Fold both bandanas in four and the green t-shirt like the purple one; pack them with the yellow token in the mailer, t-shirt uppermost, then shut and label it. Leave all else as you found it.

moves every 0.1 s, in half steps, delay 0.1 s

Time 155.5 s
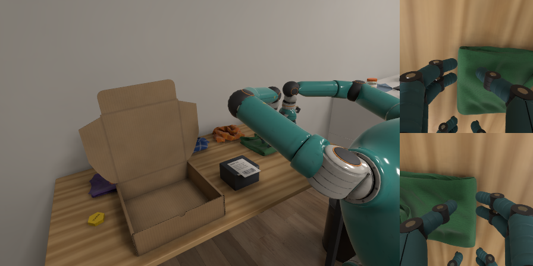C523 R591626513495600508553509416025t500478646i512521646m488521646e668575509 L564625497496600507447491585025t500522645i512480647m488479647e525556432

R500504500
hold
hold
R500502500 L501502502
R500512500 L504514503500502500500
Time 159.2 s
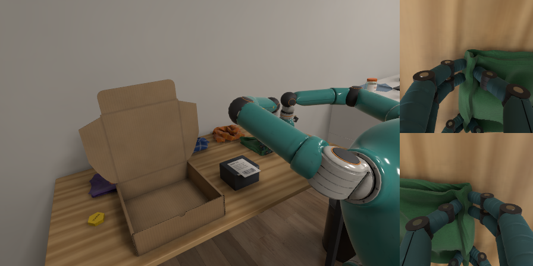C523 R590638514496600508553509416006t500485646i512509648m488508647e667581509 L564637499496600508449491585008t500518646i512493648m488493648e526563435

L498506501500500500500t500486494i500510495m500512494
Ri500495499m500493499 Lt500475489i500518491m500519490
Rt500509497i500493497m500494497 Lt500469483i500523487m500524486
Rt500520491i500485492m500486492 Lt500471484
Rt500529485i500478488m500479488 Li500521488
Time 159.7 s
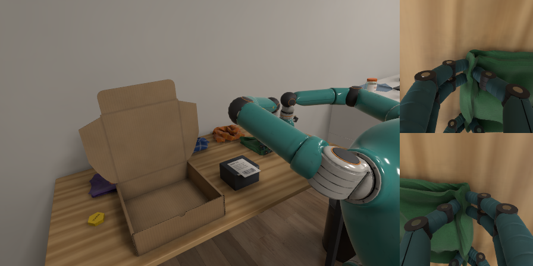C523 R590638515496600508553509416004t500484646i512506648m488505647e667581509 L564637499496600508449491585003t500516645i512496646m488496647e526563435

Rt500530483i500476486m500477487
Ri500477487
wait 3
R499502503 L498504501
R499498503 L498502501
R498494505498502501500 L497496504497500499500
R497488506497502499500 L497488506
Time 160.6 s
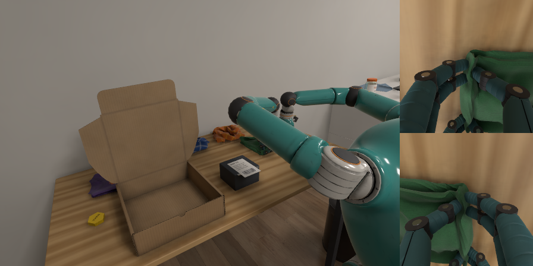C523 R590637515496600508553509416001t500486646i512505647m488505647e667581509 L564636500496600508449491586003t500516645i512496646m488496647e526563435

R497480506497502499500 L495482507
R497472506497502499500 L494476510497502499500
R496466509 L493468513496502497500
R494462510497502499500 L494464515t500472485
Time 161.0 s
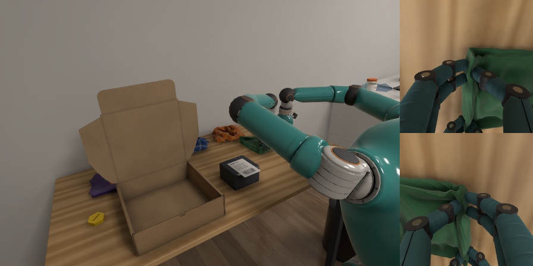C523 R589633516497600506551507414001t500486646i512505647m488505647e666580509 L563632501497600506450493586002t500516645i512496646m488496647e527562435

R493456513497504499500 L493458516497500499500
R493452516497504499500 L491454517495502498500
R491450521496504497500 L488450523
R489448525 L488448527497502499500
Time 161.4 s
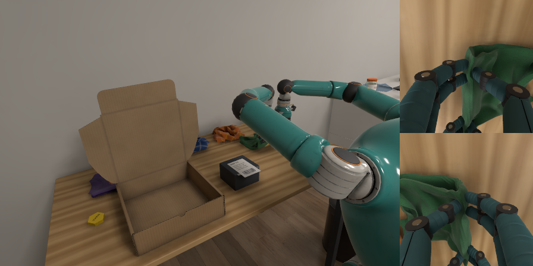C523 R588623519497600504549504413001t500486646i512505647m488505647e663576509 L561623505498600503450496587002t500516645i512496646m488496647e529560436

R488448527497502499500 L486448528497502499500
R488448527497502499500 L487450526497502499500
R490448524496502497500 L489448525497502499500
R491446521498502497500e473468485 L491446521497502499500
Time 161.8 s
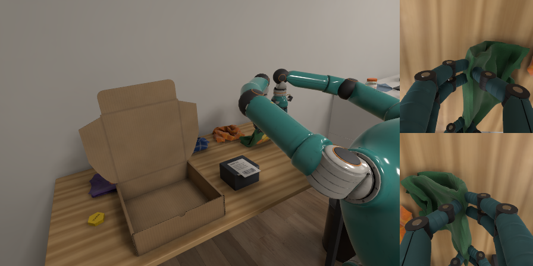C523 R585612525499600501548502412001t500486646i512505647m488505647e657571507 L558611511499600501452499587002t500515645i512496646m488496647e535558439

R497446515499502498500e479464487 L496448514497502499500
R499444507e483460486 L499446507
R506438503500502500500e494454485 L505438504
R512436500e500450484 L509436500
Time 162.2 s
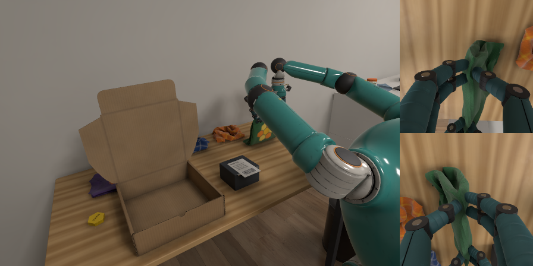C523 R585600528500600500547500412001t500486646i512505647m488505647e652564504 L557599513500600500453500588002t500515645i512496646m488496647e543556441

R517434497e505450484 L515434498
R519438496e506452483 L520440498
R523450496e513460486 L523452496
R525462495e518472492 L525462495
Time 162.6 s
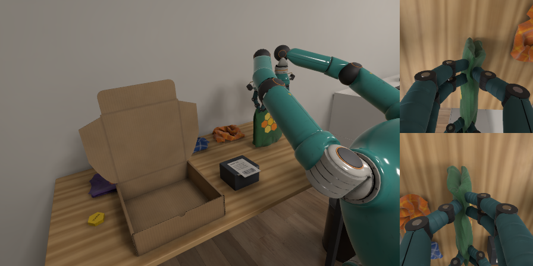C523 R588586527500600500546500411001t500486646i512505647m488505647e653553500 L561586513500600500453500588002t500515645i512496646m488496647e552551442

R528476493 L528476493
R533484493 L533484493
R541490491 L541490491
R549490489e554488502 L550490488
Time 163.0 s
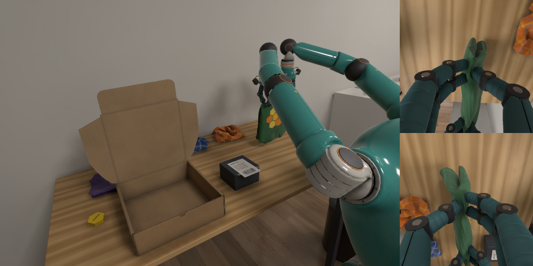C523 R595581526500600500547500412001t500486646i512505647m488505647e659549500 L567581511500600500452500588002t500515645i512496646m488496647e558549442

R557490487e564482496 L556490485
R559490483e564486496 L559490483
R563494481e565496498 L561494482
R564496480 L564494478
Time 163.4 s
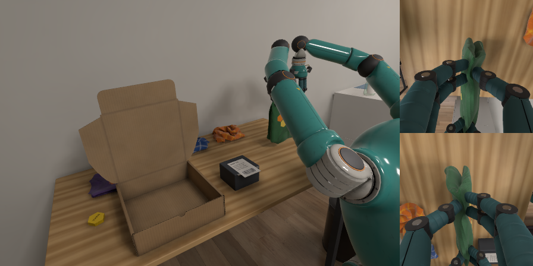C523 R607579523500600500547500411001t500486646i512505647m488505647e671547500 L580579508500600500453500588002t500515645i512496646m488496647e559546441

R564496478 L563496477
R563494477 L563496477
R560496476 L560496476
R557498475 L556496473
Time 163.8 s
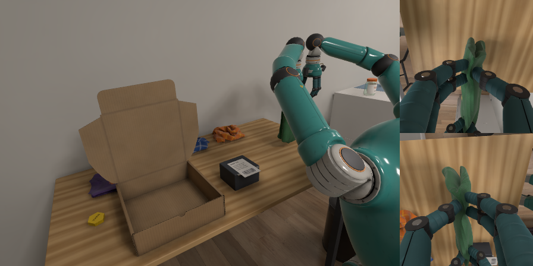C523 R621578518500600500547500412001t500486646i512505647m488505647e686548499 L593578503500600500453500588002t500515645i512496646m488496647e562543440

R552500474 L551498472
R549500473 L548500471
R548500471e548502483 L548500471
R549500468e548502480 L547500469
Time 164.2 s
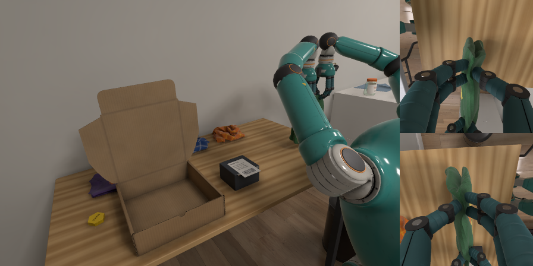C523 R632578512500600500546500411001t500486646i512505647m488505647e697549496 L604578497500600500453500588002t500515645i512496646m488496647e564540438

R546500468 L546500468
R543500469 L542500468
R537502472 L536502471
R534502474 L532502475
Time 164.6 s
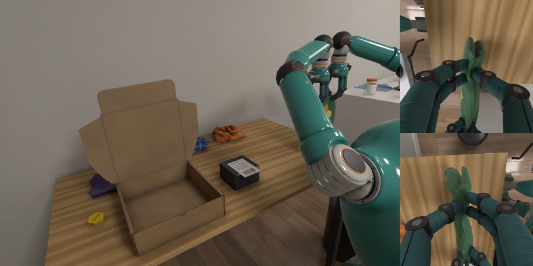C523 R641578505500600500547500411001t500486646i512505647m488505647e707551492 L614578490500600500453500588002t500515645i512496646m488496647e566538437

R528502476 L529502477e508488493
R523500480 L525500479e507488492
R518500483 L518500483
R514502488 L513502486
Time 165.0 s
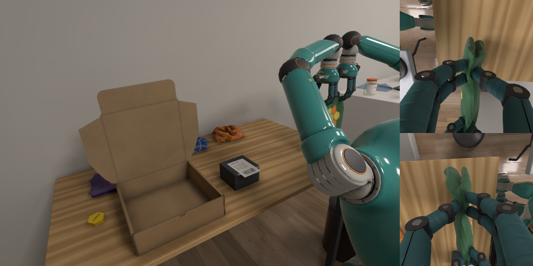C523 R647579500500600500546500411001t500486646i512505647m488505647e713552490 L620578486500600500453500588002t500515645i512496646m488496647e567536436

R510502492 L509500491
R506500494 L504500495
hold
hold
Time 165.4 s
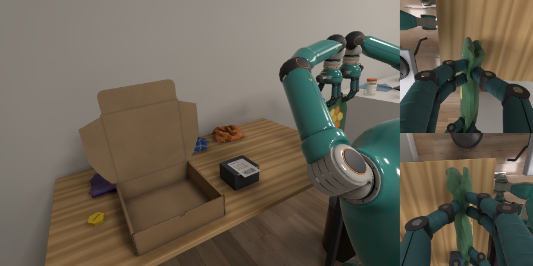C523 R649579498500600500547500411001t500486646i512505647m488505647e715553489 L621578484500600500453500588002t500515645i512496646m488496647e568535435

L500500500
hold
hold
hold
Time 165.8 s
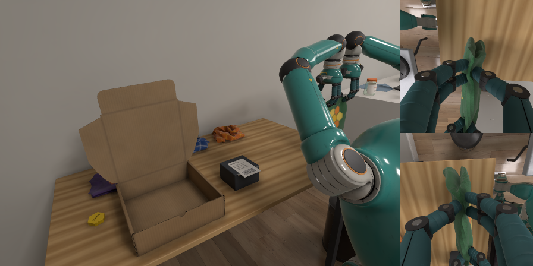C523 R649579498500600500547500411001t500486646i512505647m488505647e715553488 L622578484500600500453500588002t500515645i512496646m488496647e568535435

hold
hold
hold
hold
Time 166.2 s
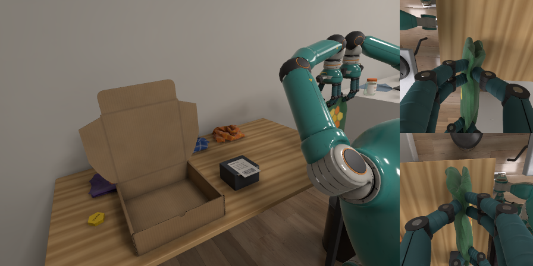C523 R649579498500600500547500411001t500486646i512505647m488505647e715553488 L622578484500600500453500588002t500515645i512496646m488496647e568535435

hold
hold
hold
hold
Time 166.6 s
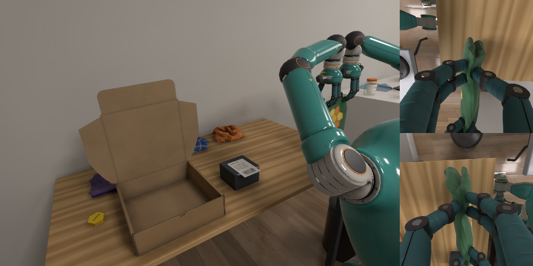C523 R649579498500600500547500411001t500486646i512505647m488505647e715553488 L622578484500600500453500588002t500515645i512496646m488496647e568535435

hold
hold
hold
hold
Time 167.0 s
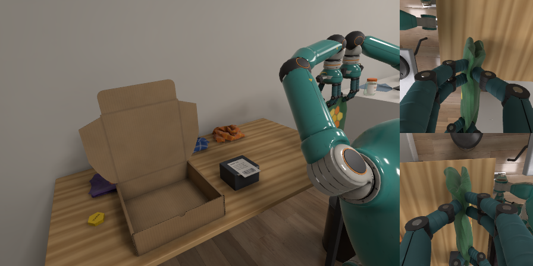C523 R649579498500600500547500411001t500486646i512505647m488505647e715553489 L622578484500600500453500588002t500515645i512496646m488496647e568535435

hold
R503500496 L503500496
R505500493 L505500493
R508500486 L507500484
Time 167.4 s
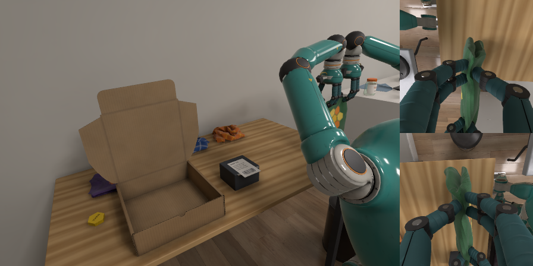C523 R649579498500600500546500411001t500486646i512505647m488505647e715553488 L622579484500600500453500588002t500515645i512496646m488496647e568535435

R512502480 L511500478
R517504472 L516502471500502500500
R520506466 L520506466
R525510459 L522510458e492498498
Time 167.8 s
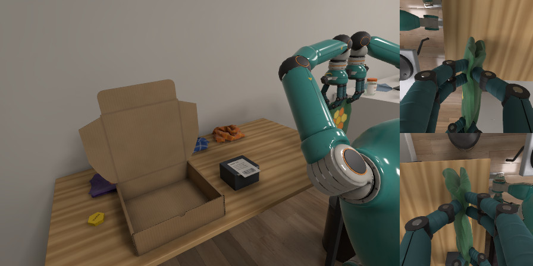C523 R652580493500600500546500411001t500486646i512505647m488505647e718554487 L625579478500600500453500588002t500515645i512496646m488496647e567534434

R528514455499498498500 L525512454e489504501
R527520453 L527520453e490512508
R523528460 L522528458e490520515
R509538488 L509538483e489526517
